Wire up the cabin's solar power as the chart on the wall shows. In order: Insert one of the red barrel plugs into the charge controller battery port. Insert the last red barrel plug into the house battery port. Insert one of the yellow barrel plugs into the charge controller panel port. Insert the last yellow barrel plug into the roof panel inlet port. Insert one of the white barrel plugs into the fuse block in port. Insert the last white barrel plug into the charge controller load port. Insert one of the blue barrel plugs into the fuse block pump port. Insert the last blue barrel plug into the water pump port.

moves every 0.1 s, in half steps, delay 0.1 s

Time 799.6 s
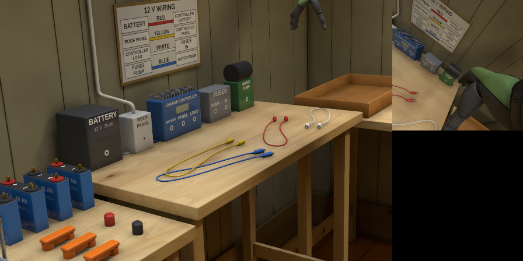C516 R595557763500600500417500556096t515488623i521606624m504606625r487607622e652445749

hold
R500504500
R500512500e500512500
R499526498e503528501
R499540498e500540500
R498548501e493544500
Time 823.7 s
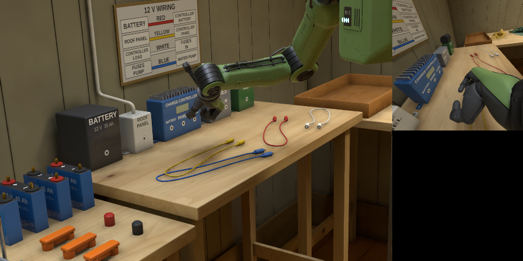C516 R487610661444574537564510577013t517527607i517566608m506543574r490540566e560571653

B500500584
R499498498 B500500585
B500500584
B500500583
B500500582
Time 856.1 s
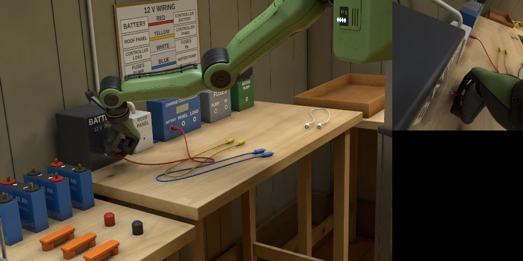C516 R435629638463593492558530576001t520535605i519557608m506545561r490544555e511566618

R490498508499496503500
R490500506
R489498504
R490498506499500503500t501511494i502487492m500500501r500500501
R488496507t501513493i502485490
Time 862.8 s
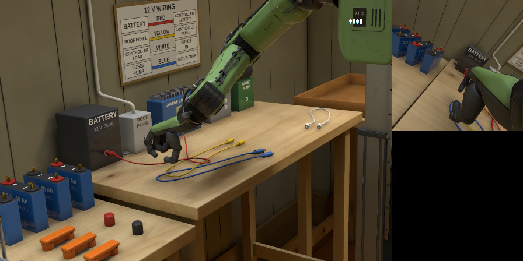C516 R468621596481598504420482558013t517527606i517567607m506544574r490540566e525557644

B499500531
R502500502 B500500516
R502500504 B498500504
B491500497
B481500495
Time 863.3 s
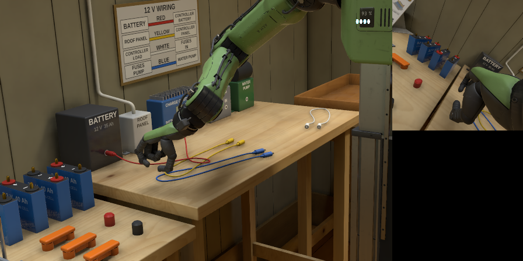C516 R467621586480598502416482551013t517527606i517567607m506544574r490540566e522556640

B471500495
B461500494
B453500493
B447500491
B442501490
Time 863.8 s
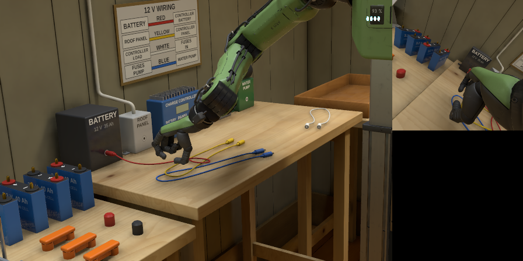C516 R480621604480598503417482553013t517527606i517567607m506544574r490540566e537556659

B437501488
B433501489
B431501489
B430501488
B431501489
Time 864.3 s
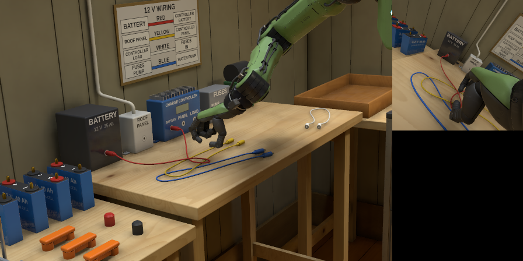C516 R502621634480598503419482556013t517527606i517567607m506544574r490540566e559556683

B433501489
B436501489
B441500490
R500500498 B447500492
B455500492
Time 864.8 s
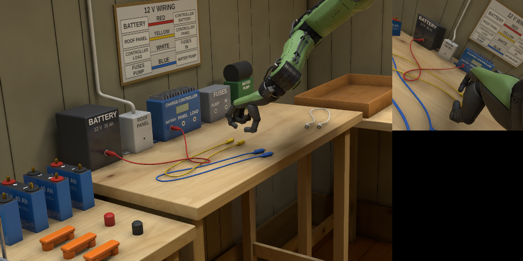C516 R528621665480598504422482560013t517527606i517567607m506544574r490540566e587556712

B463500492
B471500494
B480500496
B490500498
hold
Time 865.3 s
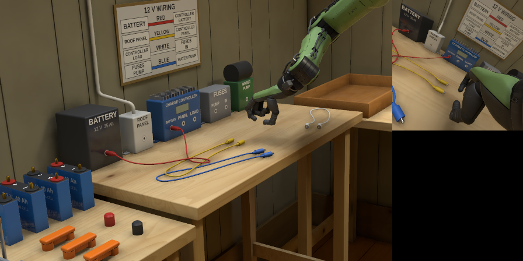C516 R543621681480598504423482561013t517527606i517567607m506544574r490540566e603556727

hold
hold
hold
hold
hold
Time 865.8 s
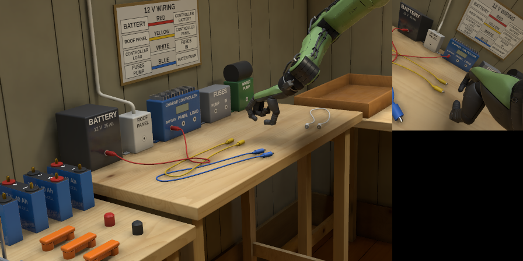C516 R543621681481598505423482562013t517527606i517567607m506544574r490540566e603556727

hold
R496500500502500500500
R478494504510502498500
R458490508520502494500
R440488510530504484500
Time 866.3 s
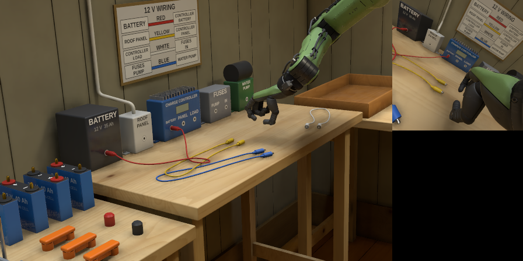C516 R540620682482598510424480561013t517527606i517567607m506544574r490540566e602560724

R432486512536506474500
R430486512532506466500
R434492512526504464500
R450508512514500470500
R470522510504498482500
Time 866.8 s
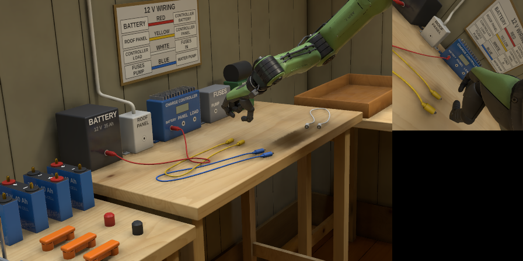C516 R523618686509593535421486559013t517527606i517567607m506544574r490540566e592571705

R486518506
hold
R502500500500500500500
hold
hold
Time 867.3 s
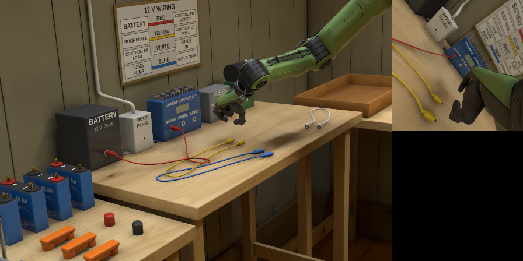C516 R521621687514592536420490559013t517527606i517567607m506544574r490540566e591572703

R504516506
R508534512498498500500
R510550514496498500500
R510554514494500500500
R508548510494500500500
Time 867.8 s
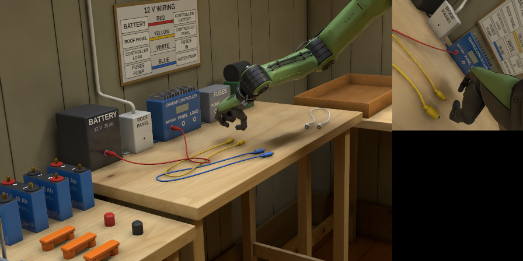C516 R522629689514593534419491558013t517527606i517567607m506544574r490540566e594574704

R502536502494498498500
R496520494
R490504486496500498500
R488498482
R488500484496500500500
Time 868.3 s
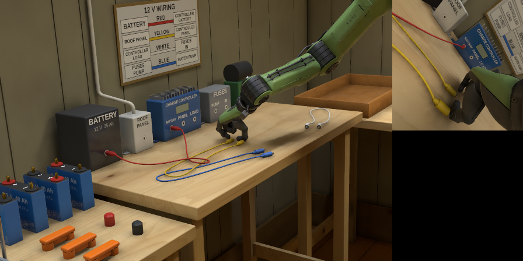C516 R522635688515594530419495558013t517527606i517567607m506544574r490540566e594576701

R488500484496500500500
R490500484496500498500
R490498484
R490500486498500498500
R494506492498500500500
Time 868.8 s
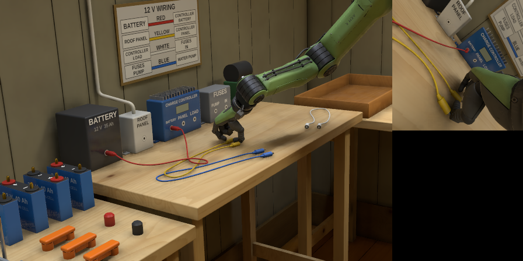C516 R519636684517595527419497558013t517527606i517567607m506544574r490540566e593577697

R500510500498500500500
hold
hold
Rt501504500i500497501
Rt501505500i500496501
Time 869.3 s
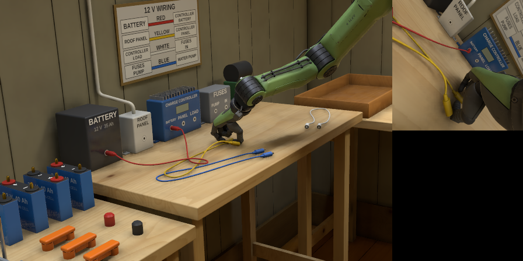C516 R518637683517595526419498558013t516527606i517567607m506544574r490540566e592577696

Ri500496501
Ri500495500
Rt500501500i500495500
Rt500501500i501495500
Rt500502500i500496500
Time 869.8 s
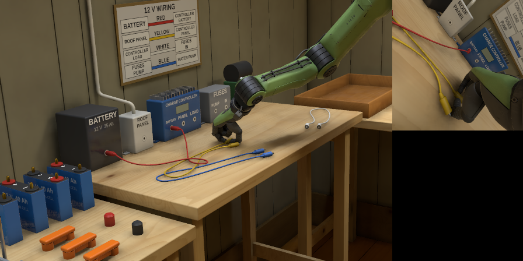C516 R518637683517595526419498558004t517532606i518560607m507544574r490540566e592577696

Ri500500501
Rt501508496i501492496m500500499r500500499
Rt503518489i504484489m500500497r500500497
Rt503524484i505478483
R500502500t503520487i505480486m500500497r500500497
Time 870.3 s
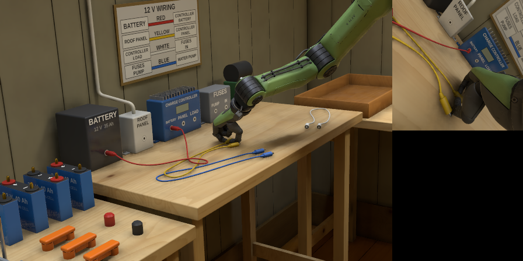C516 R518637683517595526419498558000t518536605i518558607m507544572r490540564e593577696

Rt502517491i504482489m500500497r500500497
Rt501512494i503485492m500500497
Rt501513494m500500497r500500497
Rt502516491i504482489m500500497
Rt502518489i504480487m500500497r500501497
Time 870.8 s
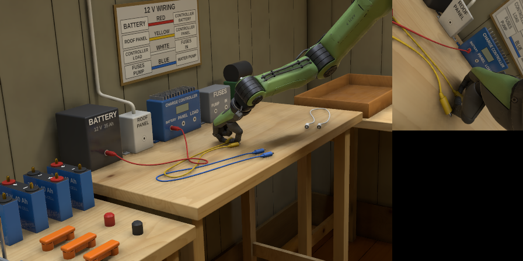C516 R518637683517595526419498558000t518536605i519558607m507544567r490540560e592577696

Rt503521487i505479485m500500497
Rt503523486i505477483m500500497r500501498
Rm500501498r500501499
Rr500501499
Rr500501499
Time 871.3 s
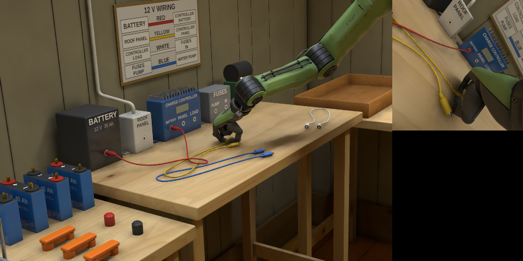C516 R518637684517595526419498559000t517536605i519558607m507544563r490542557e592577696

hold
hold
R506484502504494504500
R512468506506486506500
R520470512506474510500t504521487i505478483
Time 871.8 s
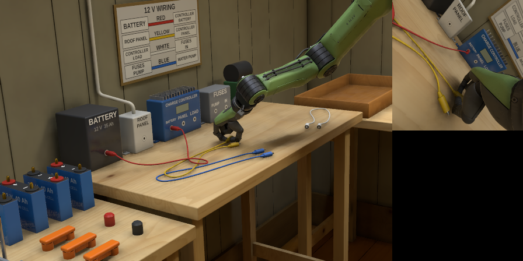C516 R519634684513595529416495554000t517536605i519558607m507545563r490543556e594576700

R528482514506462510500t503517491i504481487m500501498r500501499
R530494514506452508500t502513494i503485490r500501498
R528498514504446506500t501509496i502488493
R526502514506440502500t502509496r499500500
R526504514506436496500m500500501r500500501
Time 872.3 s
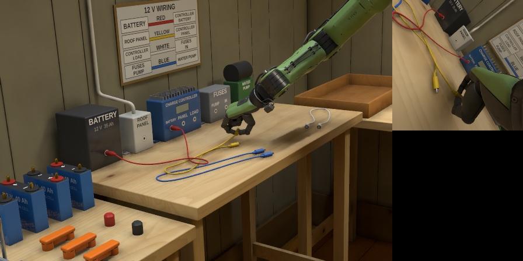C516 R526631689492593535402487512001t517535606i518557608m507546561r490544554e601562721

R524506516508434492500t502511495i503487492
R520508520508432486500
R512510526506434480500t501514493i503485490
R504514528506438476500t502517491i504483488
R496514528502448476500t502519489i504481486
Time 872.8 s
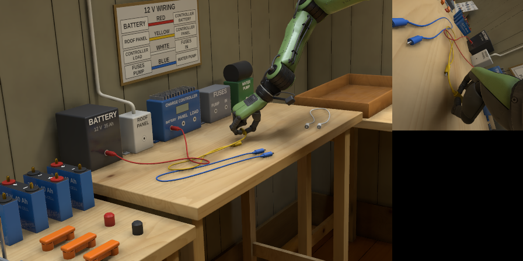C516 R529633695483593533412502452001t518535605i519557607m507546562r490544555e590533730

R486512528498458478500t503521487i505479483
R478508532492472488500t503521488i505479484
R472508536488484498500t503521488
R472506536490492506500t504523486i506477482
R474508530492496508500
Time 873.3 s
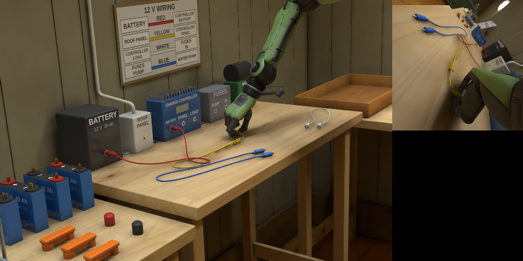C516 R523636703484596524427504432001t518536605i518557607m507546562r490544555e588531729

R484506516496500506500t503523486
Rt502519489i505480485
R500500500t502515492i504483488m500500499
Rt501511495i503487491r500500499
Rt501509496i503488492
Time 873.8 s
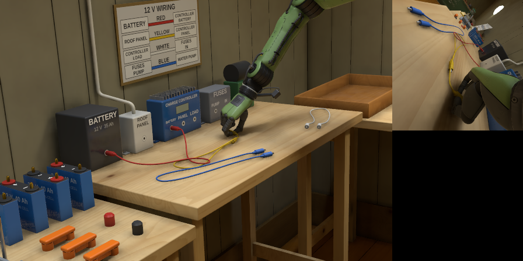C516 R521637705481596522427501432001t518535605i518557607m507546561r490544555e590534730

Rm500500501r500500501
Rt501508497i502491495r500500501
Rt500503499i500497498m500499500
Rt500499500i500501500m500500499r500500499
Rt500498500i500502500
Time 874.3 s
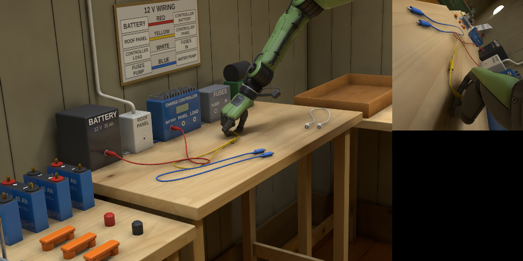C516 R521637705481596522427501432003t518534606i518558607m507545562r490544555e590534730

Rt500497500i500503500
Rt500496499i500504500
Rt500494500i499508501m500499505r500498505
Rt499497500i498508500m500498508r500497506
Ri498507501m500500507r500499505
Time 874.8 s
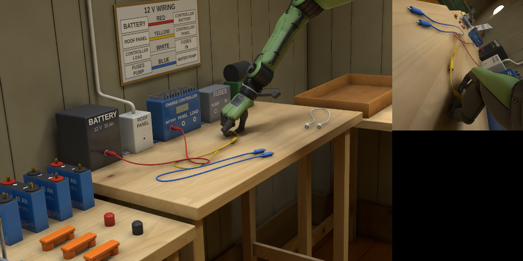C516 R521637705481596522427501432013t518527606i518566607m507544566r490541559e590534730

Ri499505501m500500506r500499506
R500498500m500499505r500499505
R498488502502498494500m500499504r500499504
R498480500502498488500i499500501r500500502
R498476496496498480500i500497500
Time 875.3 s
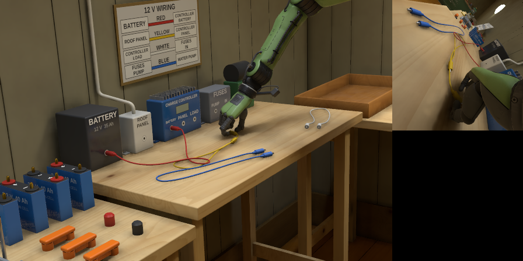C516 R521635706485596523427505431014t517527606i517570608m507543574r490540565e586529728

R500478494492500476500
R500488492498508488500
R500500490508518502500i500499500
R502502492516520510500
R502500494518518514500
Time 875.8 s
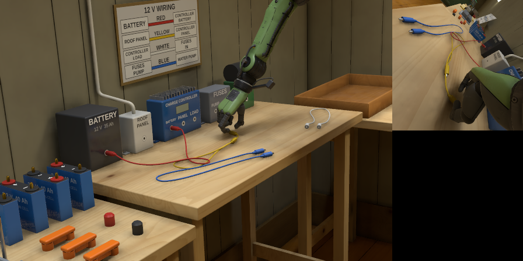C516 R521632704494596526422511439013t517528606i517567608m507544574r490540566e579521723

R506496496520518516500
R510490498520520518500
R514486498516524520500
R520480496510530520500
R532476490498544522500
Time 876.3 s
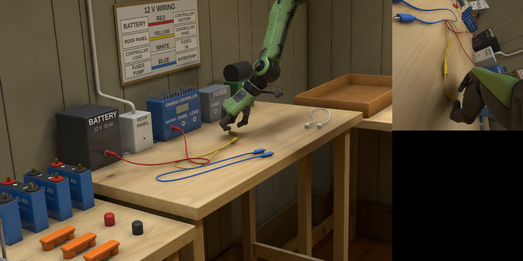C516 R524629703486590542409505459013t517528606i517567608m507544574r490540566e578521723

R542474484484558526500
R548476482468566526500e510506508
R550480484458566526500e500498500
R548484482454564524500e506504506
R548486482452564524500
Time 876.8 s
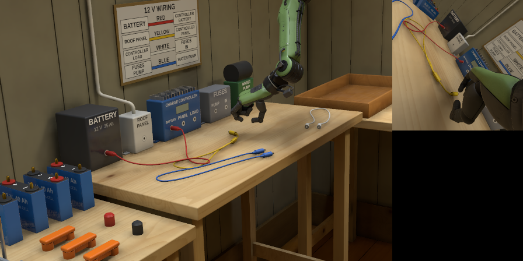C516 R536624698484596523404480518013t517528606i517567608m507544574r490540566e581523725

R550488482456562522500
R552490478462560520500
R548492476474548512500
R538492478484534506500
R520496486492516502500
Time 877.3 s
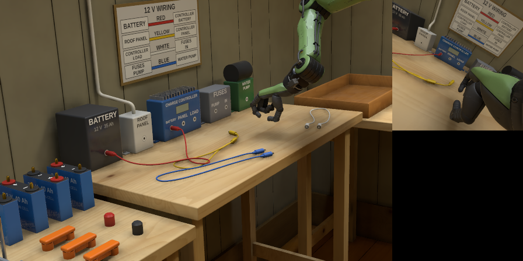C516 R548621691476597503428480566013t517528606i517567608m507544574r490540566e598541732

hold
R500500500500500500500
hold
hold
B505500501
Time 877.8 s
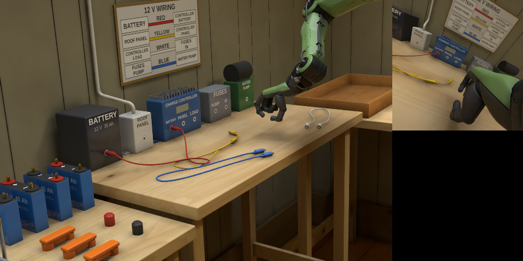C516 R549621691475597503429480568013t517528606i517567608m507544574r490540566e599542732

R500500500 B513500502
B522500504
B530500506
B539500508
B546500509
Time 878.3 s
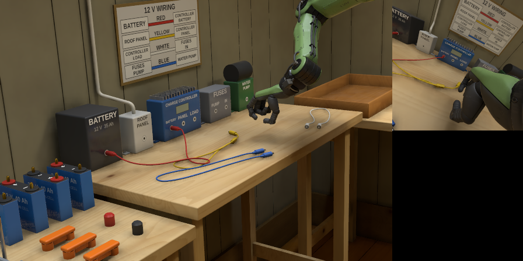C516 R541621682475597502428480567013t517528606i517567608m507544574r490540566e592542726

B553501510
B559501511
B563501510
B566501510
B569501512
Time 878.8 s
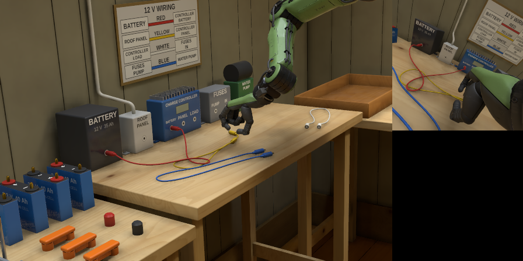C516 R515621652475597501425480564013t517528606i517567608m507544574r490540566e562542696

B571501512
B571501512
B569501512
B567501511
B563501510
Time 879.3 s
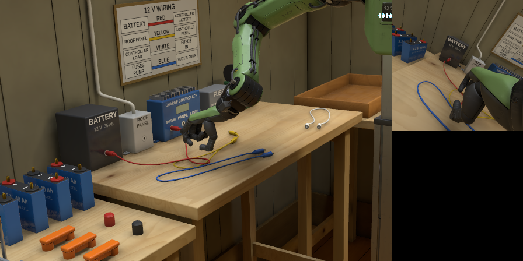C516 R488621618475597500423480560013t517528606i517567608m507544574r490540566e533542664

B558500509
B552500509
B546500509
B539500508
B531500506
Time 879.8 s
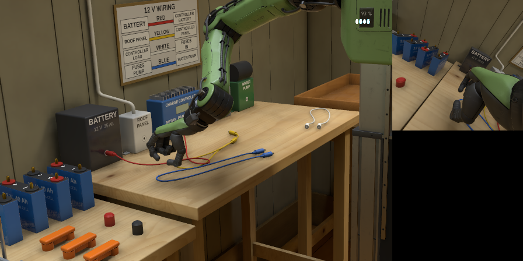C516 R469621593475597500421480558013t517528606i517567608m507544574r490540566e513542641

B522500505
B513500503
B504500500
B500500493
B499500484
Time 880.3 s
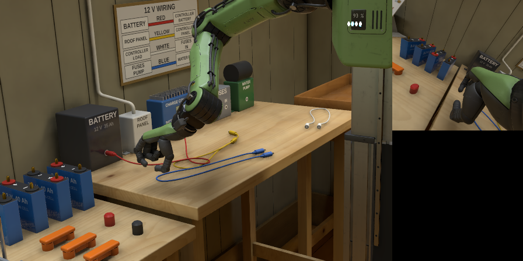C516 R465621587475597499421480557013t517528606i517567608m507544574r490540566e509542636

B500500473
R500500500 B500500463
B500500454
R502500502 B500500447
B500500439
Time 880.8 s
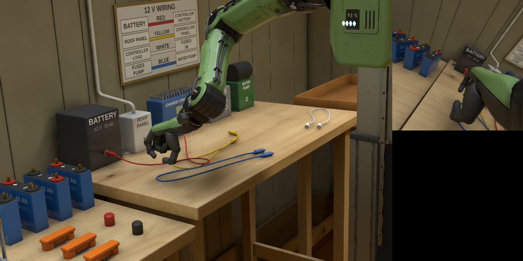C516 R470621604475597502428480567013t517528606i517567608m507544574r490540566e518542645

B500500433
B500500428
R500500502500502500500 B500500424
B500500420
B500500418
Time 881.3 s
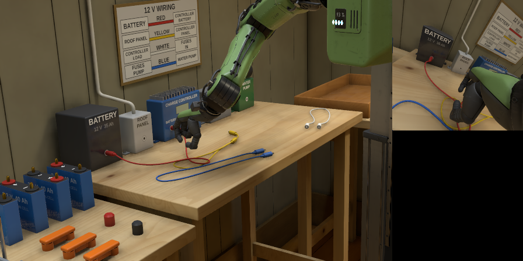C516 R489621641477597510451480585013t517528606i517567608m507544574r490540566e549542666

R502498499 B500500418
B500500419
B500500421
B500500425
B500500430
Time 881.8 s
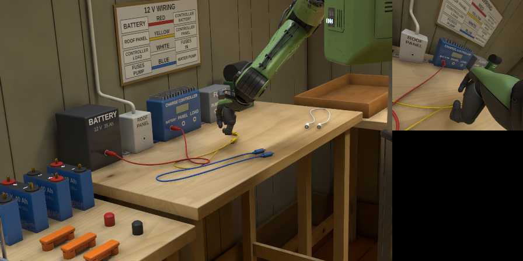C516 R519621670481597516479480596013t517528606i517567608m507544574r490540566e583542677

B500500435
B500500442
R499498498 B500500450
B500500459
R497500500 B500500468
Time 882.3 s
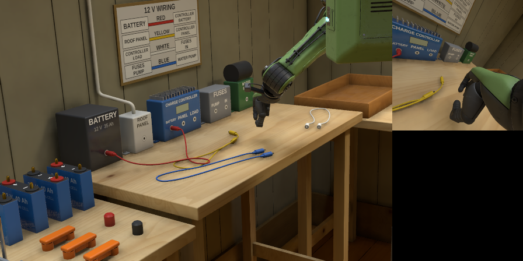C516 R543621684485597520499480598013t517528606i517567608m507544574r490540566e608542678

R497500500 B500500478
B500500488
R497498497500498500500
hold
hold
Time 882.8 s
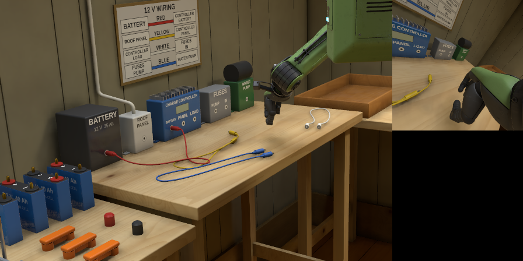C516 R548621687485597520502480598013t517528606i517567608m507544574r490540566e613542678

R500500500
hold
hold
R486498506502512504500
R474498511502526510500
R467498516502544515500
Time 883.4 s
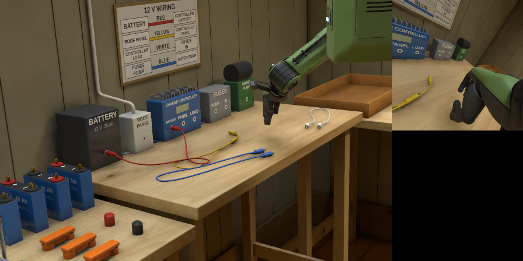C516 R546621688484596522512480597013t517528606i517567608m507544574r490540566e614549674

R464496516502556518500
R461496516499564518500
R460498518498568517500
R457502518498564514500
R457506518496556510500
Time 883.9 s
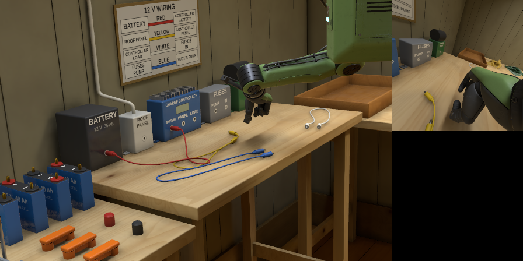C516 R535621693485594531566486574013t517528606i517567608m507544574r490540566e599573661

R468518514493538505500
R481526509493522502500
R493520505
hold
hold
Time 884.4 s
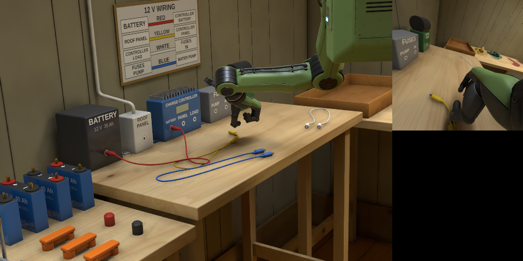C516 R530625695489595529579491560013t517528606i517567608m507544574r490540566e588578657

R500498500500500500500
hold
R499502501
R491510513497502500500
R480518528496504499500
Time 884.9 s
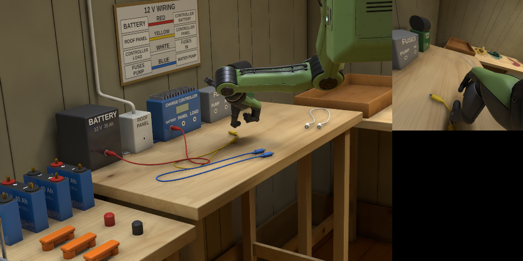C516 R529626696489595529580491560013t517528606i517567608m507544574r490540566e587579657

R472524537493506499500
R472530540491506498500
R478532534491504498500
R484532523493502502500
R492528512
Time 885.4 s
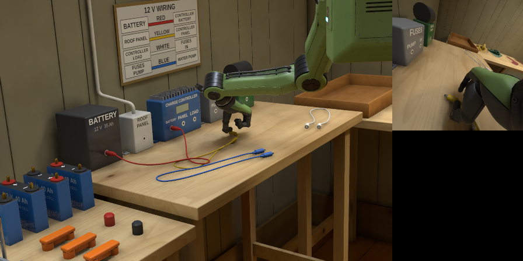C516 R523634705492597522582494557013t517528606i517567608m507544574r490540566e576579656

R497522503497500503500
R500514500
hold
Rt501499501
Rt501502502i501495500
Rt501503502
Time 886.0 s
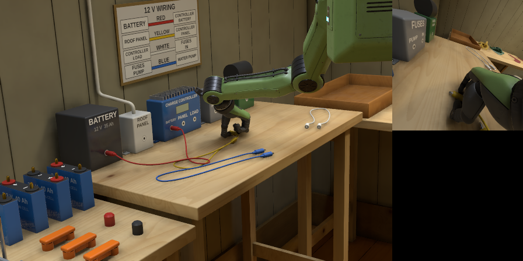C516 R523637705490597521582496557012t517528605i517567608m507544574r490540566e574579655

Rt501503501i501495500
Rt500503501i500495500
Ri500495500
Rt500502501i501494500
Ri500499499
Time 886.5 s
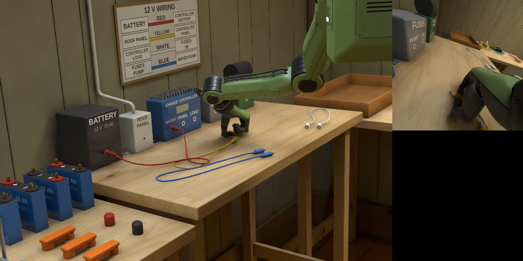C516 R522637705490597521582496557004t517532606i518559609m507544574r490540566e574579655

Rt501508496i502491494m500500499r500500499
Rt502518490i504483488m500500497r500500497
Rt503524484i505477483
Rt503523486m500500497r500500497
Rt503524485i505477484m500500497r500500497
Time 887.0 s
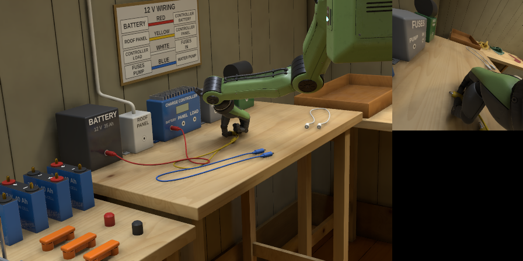C516 R522637705490597521582496557000t518535605i519556607m507544571r490540563e574579655

Rm500500497
Ri505477483m500500497r500501497
hold
R503498500t503524484m500500497r500501497
R503476500503500497500
